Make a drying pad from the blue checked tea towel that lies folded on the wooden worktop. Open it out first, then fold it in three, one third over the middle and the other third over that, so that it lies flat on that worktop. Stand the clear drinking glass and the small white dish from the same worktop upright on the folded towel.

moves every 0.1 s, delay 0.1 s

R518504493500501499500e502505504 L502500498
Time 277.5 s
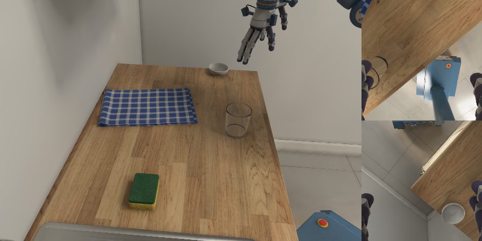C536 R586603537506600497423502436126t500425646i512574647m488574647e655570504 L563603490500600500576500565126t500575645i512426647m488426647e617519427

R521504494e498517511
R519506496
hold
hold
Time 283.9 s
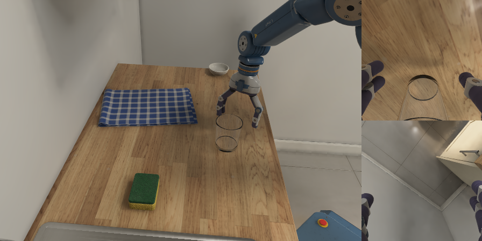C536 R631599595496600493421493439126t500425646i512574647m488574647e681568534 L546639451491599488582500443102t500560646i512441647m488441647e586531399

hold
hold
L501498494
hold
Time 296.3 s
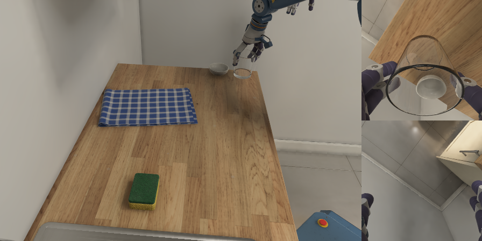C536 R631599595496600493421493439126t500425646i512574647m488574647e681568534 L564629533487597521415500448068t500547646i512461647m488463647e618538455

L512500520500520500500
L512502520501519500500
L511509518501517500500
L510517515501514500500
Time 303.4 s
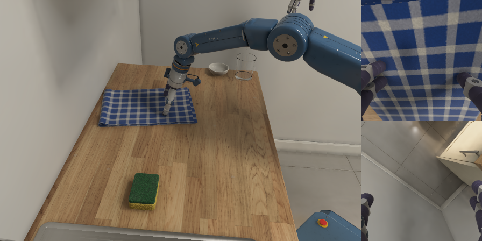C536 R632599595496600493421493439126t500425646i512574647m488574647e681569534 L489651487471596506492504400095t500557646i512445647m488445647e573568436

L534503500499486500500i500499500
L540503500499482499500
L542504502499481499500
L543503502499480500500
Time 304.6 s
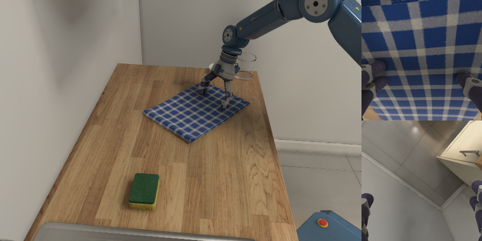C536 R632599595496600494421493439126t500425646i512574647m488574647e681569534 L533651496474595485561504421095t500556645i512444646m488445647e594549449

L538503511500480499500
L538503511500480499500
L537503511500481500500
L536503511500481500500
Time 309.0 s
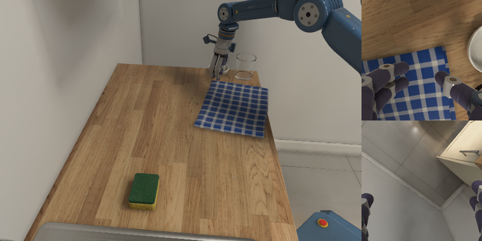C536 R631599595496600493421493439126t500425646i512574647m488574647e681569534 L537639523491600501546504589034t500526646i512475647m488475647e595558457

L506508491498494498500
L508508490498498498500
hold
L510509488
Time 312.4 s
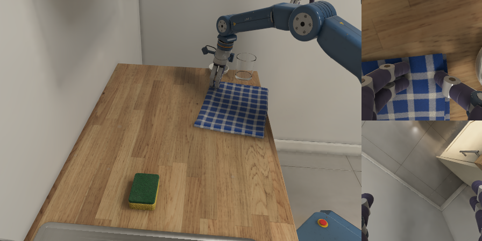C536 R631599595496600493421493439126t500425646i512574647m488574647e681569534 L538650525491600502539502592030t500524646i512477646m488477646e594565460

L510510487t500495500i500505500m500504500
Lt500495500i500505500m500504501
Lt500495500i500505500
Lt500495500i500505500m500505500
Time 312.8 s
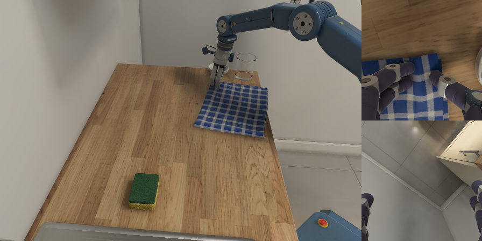C536 R631599595496600493421493439126t500425646i512574647m488574647e681569534 L538650525491600502539502592019t500518645i512483647m488481647e594565460

Lt500495500i500505500m500506500
Lt500495500i500506500m500506500
Lt500495500i500506500m500506500
Lt500494500i500506500m500507500
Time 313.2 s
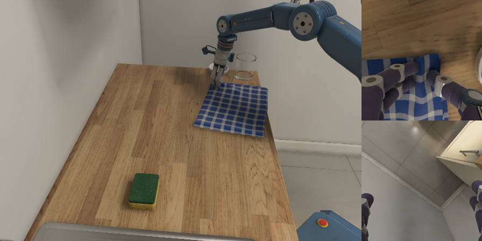C536 R631599595496600493421493439126t500425646i512574647m488574647e681569534 L538650525491600502539502592010t500514646i512488647m488485647e594565460

Lt500494499i500506499m500507499
Lt500493499i500506499m500507499
Lt500498499i500506499m500507499
Lm500507499
Li500507499m500508499
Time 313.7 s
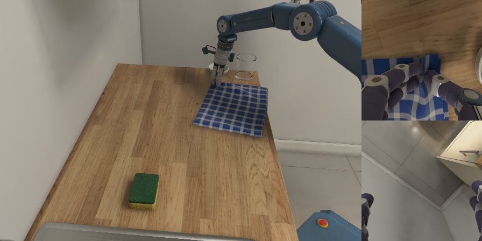C536 R632599595496600493421493439126t500425646i512574647m488574647e681569534 L538650525490600502539502592002t500512646i512494647m488491648e594565460

Lm500508499
Lt500495498i500503498m500504498
Lt500490496i500506497m500507496
Lt500486494i500508495m500509495
Li500509496
Lt500487495
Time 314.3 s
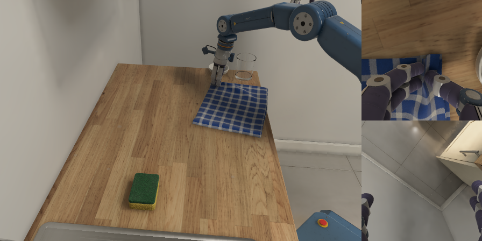C536 R631599595496600493421493439126t500425646i512574647m488574647e681569534 L538650525490600502539502592000t500512646i512495647m488494647e594565460

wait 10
L509505487498500498500
L507495485
L505486483
L504481481498500499500
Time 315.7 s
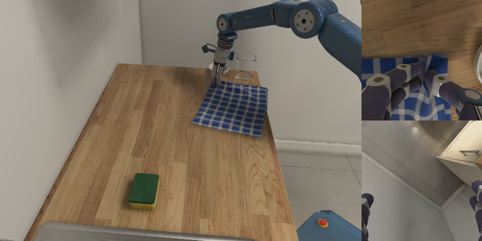C536 R631599595496600493421493439126t500425646i512574647m488574647e681569534 L537647524491600502539501592000t500512646i512495647m488494647e594563459

L506486482
L507497486
L507505489
hold
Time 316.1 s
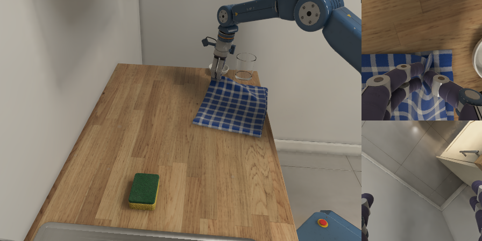C536 R632599595496600494421493439126t500425646i512574647m488574647e681569534 L537641521490600502539502592000t500512646i512495647m488494647e595557456

hold
hold
hold
hold
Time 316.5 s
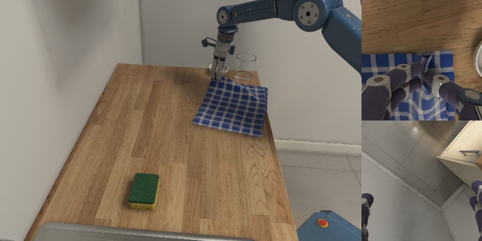C536 R631599595496600493421493439126t500425646i512574647m488574647e681569534 L537641521491600502539502592000t500512646i512495647m488494647e594557456

hold
hold
L504490488502500497500
L500473482505500496500
L496460473508500493500
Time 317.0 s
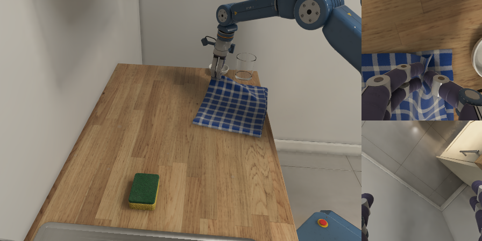C536 R631599596496600493421493439126t500425646i512574647m488574647e681569534 L536637520492600505539499592000t500512646i512495647m488494647e594556455

L494458466509501490500
L492459460509501488500
L490462457510501487500
L488464455512500488500
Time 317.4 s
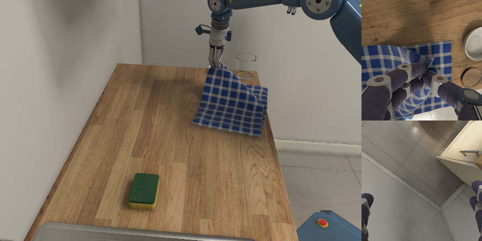C536 R631599595496600493421493439126t500425646i512574647m488574647e681568534 L533620507506598518539481590000t500509646i512496647m488496646e590543440

L487467453514500490500
L486469449515500491500
L486473447515499492500
L486478446513500491500
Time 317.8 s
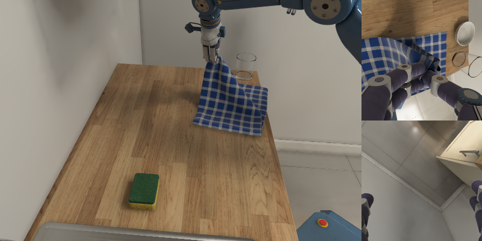C536 R631599595496600493421493439126t500425646i512574647m488574647e681569534 L528607489520590538535457583000t500509646i512496647m488496646e583537417

L485482445510500490500
L484486443506500492500
L485489442503500495500
L487493442
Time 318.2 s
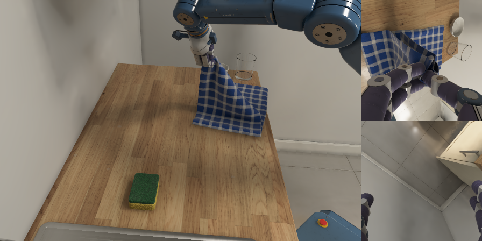C536 R631599595496600493421493439126t500425646i512574647m488574647e681569534 L521600468530581550530442576000t500509646i512496647m488496646e577541396

L487497442499500499500
L487502442
L487507442
L488512443
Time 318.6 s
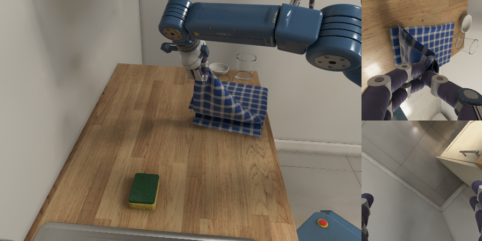C536 R631599595496600493421493439126t500425646i512574647m488574647e681569534 L515600446531580551529441575000t500509646i512496647m488496646e574548382

L489515444
L490520446
L491524448
L492528451
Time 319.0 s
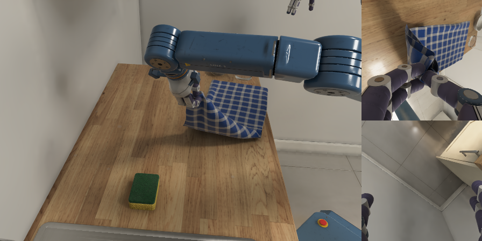C536 R631599595496600493421493439126t500425646i512574647m488574647e681569534 L508608425531580551529441575000t500509646i512496647m488496646e572557372

L493530453497500502500
L495535456495499505500
L497538460494499506500
L498541464495499505500
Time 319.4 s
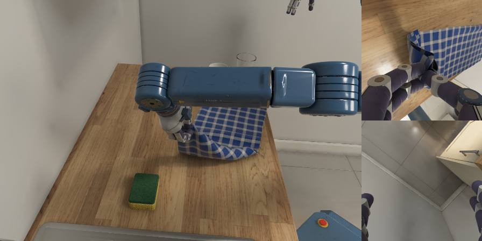C536 R631599595496600493421493439126t500425646i512574647m488574647e681569534 L503622407528583548531444577000t500509646i512496647m488496646e570567368

L498542468496500503500
L500542474494500501500
L501537481491501501500
L503527487490501502500
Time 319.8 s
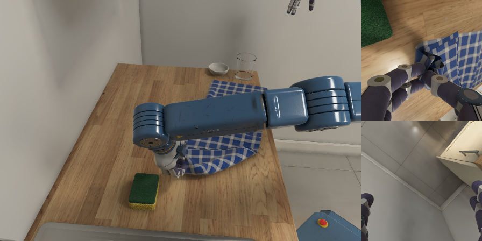C536 R631599595496600494421493439126t500425646i512574647m488574647e681569534 L500640395526587542532451581000t500509646i512496647m488496646e567575368

L505516491491500502500
L507505495494500501500
hold
hold
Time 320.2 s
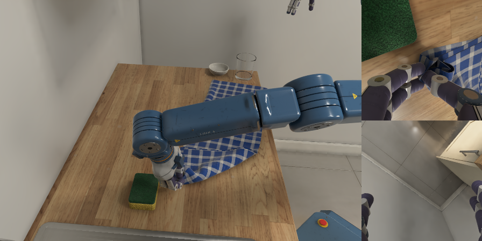C536 R631599595496600493421493439126t500425646i512574647m488574647e681569534 L499647393525591533534460585000t500509646i512496647m488496646e566576371

L507497498
hold
hold
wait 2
L509497498
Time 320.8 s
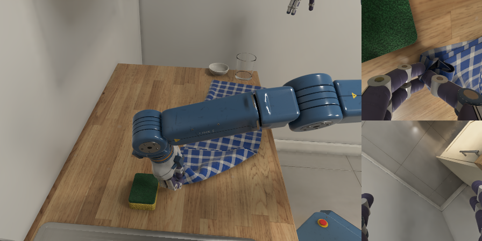C536 R631599595496600493421493439126t500425646i512574647m488574647e681569534 L499647393525591533534460585000t500509646i512496647m488496646e565576372

hold
hold
hold
hold
Lt500496497i500501498m500500499
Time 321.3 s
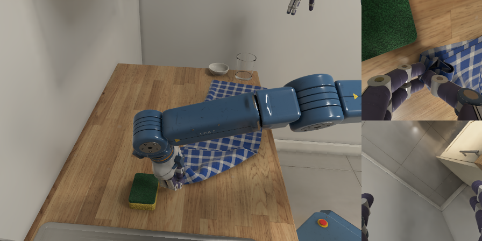C536 R631599595496600493421493439126t500425646i512574647m488574647e681569534 L499647393525591533534460585000t500509646i512496647m488496646e566576371

Lt500507500i500489500m500488501
Lt500515500i500481500m500481501
L508497498t500516501i500481501m500481501
Lm500488500
Lt500504500
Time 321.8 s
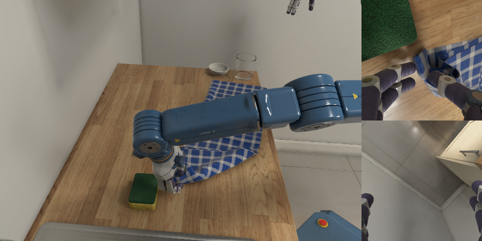C536 R631599595496600493421493439126t500425646i512574647m488574647e681569534 L499648393525591533534460585023t500521645i512481647m488481647e566576371

L508497498i500498500
hold
hold
L508495498
L508483498
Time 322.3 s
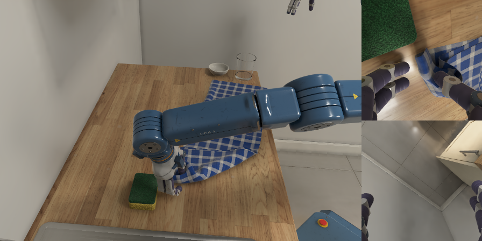C536 R631599595496600493421493439126t500425646i512574647m488574647e681569534 L499648393525591533534460585032t500525645i512476647m488476647e566576371

L509472499499499500500
L511470504495495500500
L514476510491491499500
L515486514488489498500
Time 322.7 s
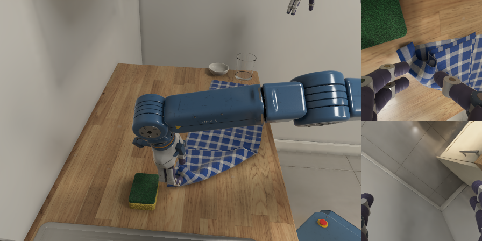C536 R631599595496600493421493439126t500425646i512574647m488574647e681569534 L499639394524592530531464588032t500525645i512476647m488476647e567573369

L515494514487488498500
L515499515487488498500
L515500515487487498500
L515500515487487499500
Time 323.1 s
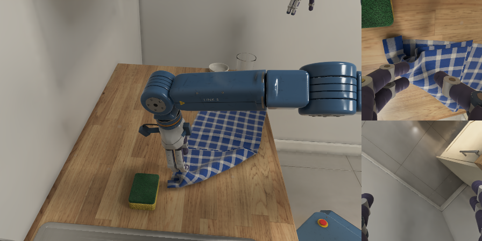C536 R631599595496600493421493439126t500425646i512574647m488574647e681569534 L503637402523596516515480597032t500525645i512476647m488476647e569567368

L514500515488487500500
L514499515490486502500
L514500516491485504500
L514500516492484505500
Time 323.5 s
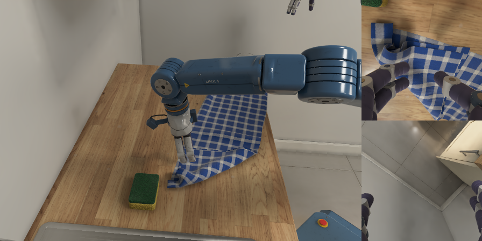C536 R631599595496600493421493439126t500425646i512574647m488574647e681569534 L506638410519598504496497600032t500525645i512476647m488476647e570562372

L514500516494484504500
L514500515496484503500
L513500514498485503500
L512500510500487503500
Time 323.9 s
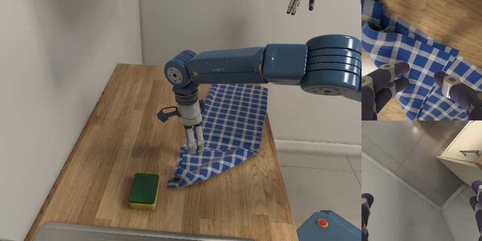C536 R631599595496600493421493439126t500425646i512574647m488574647e681569534 L510639418513599499475504597032t500525645i512476647m488476647e571558374

L510499506501490502500
L507498501501494500500
L505498497
L504498495500499500500
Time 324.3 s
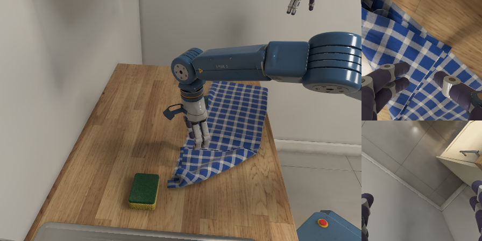C536 R631599595496600493421493439126t500425646i512574647m488574647e681569534 L511639423511599501463503593032t500525645i512476647m488476647e572557374

hold
hold
hold
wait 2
L503498494
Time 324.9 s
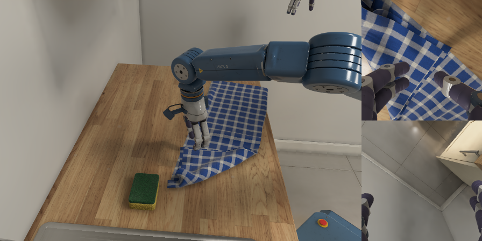C536 R631599595496600493421493439126t500425646i512574647m488574647e681569534 L511639423511599501463503593032t500525645i512476647m488476647e572557374

hold
hold
hold
L502507494
L499516493499500499500
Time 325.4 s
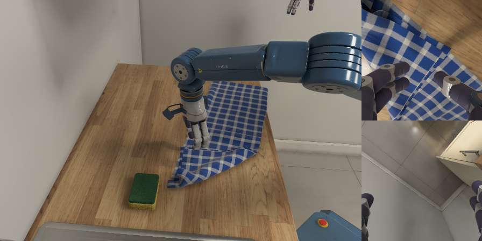C536 R631599595496600493421493439126t500425646i512574647m488574647e681569534 L511639423511599501463503593032t500525645i512476647m488476647e572557374

L497522493
L497520494
L501516494
L503509494
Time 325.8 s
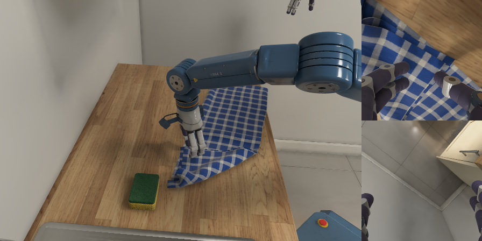C536 R631599595496600493421493439126t500425646i512574647m488574647e681569534 L509648422512599500464504593032t500525645i512476647m488476647e569559378

L505503495
hold
L504499495499499500500
hold
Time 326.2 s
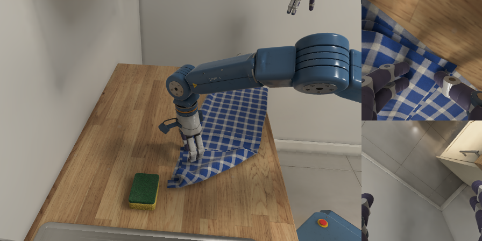C536 R632599595496600493421493439126t500425646i512574647m488574647e681569534 L509651422511599501464504593032t500525645i512476647m488476647e568560379

hold
Lt500495500i500505500m500505500
hold
Lt500495500i500505500m500505500
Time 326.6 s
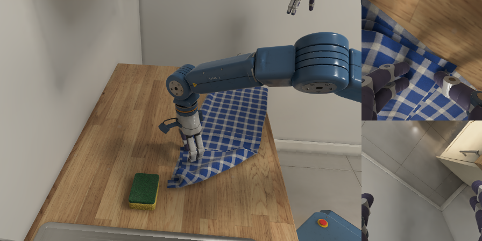C536 R631599595496600493421493439126t500425646i512574647m488574647e681569534 L508651422511599500463504593030t500524645i512476647m488476647e568560380

Lt500495500i500505500m500505500
Lt500495500i500505500m500505500
Lt500495500i500506500m500505500
Lt500495500i500506500m500505500
